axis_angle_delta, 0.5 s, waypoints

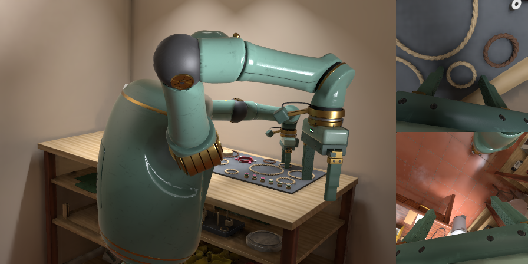R 324 -422 278, 0 0 -100, 0 100 0, 110. L 602 565 20, 0 0 -100, 15 99 0, 70. Base. Camera -35 -1240 565, 14 97 -22, 99 -13 5

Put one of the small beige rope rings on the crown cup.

right position: 0.0 0.0 0.0
left position: 0.0 0.0 0.0; gripper: 4.6
base: 0.0 0.0 0.0
